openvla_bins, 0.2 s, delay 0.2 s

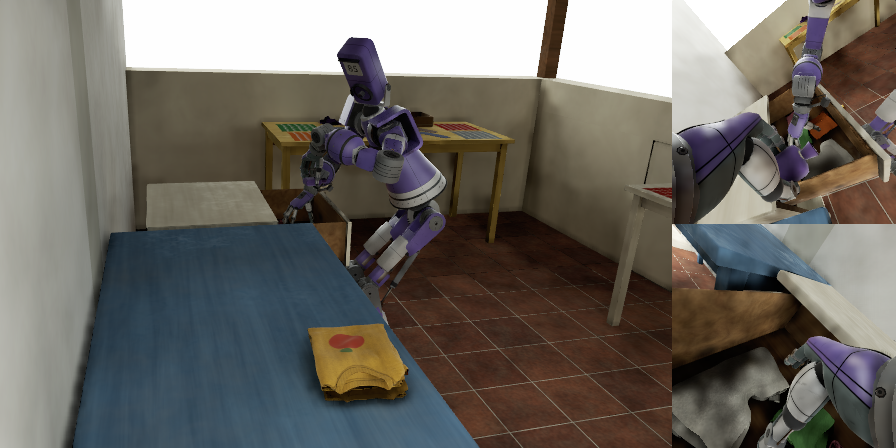R -152 -2 2572, -4 94 33, -78 17 -60, 96, tips 15 -15 122, 21 105 124, 4 108 125, -13 108 120. L -86 -170 2319, -5 95 32, 42 31 -85, 46, tips 15 -17 124, 21 -78 126, 4 -78 124, -12 -77 122. Base. Camera 1560, 5 -94 -32

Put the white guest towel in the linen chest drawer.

129 137 128 127 147 134 254 128 128 128 128 128 128 128 128 128 128 128 128 128 128 128 128 128 128 81 128 128 128 128 128 128 128 128 128 128 128 128 128 128 128
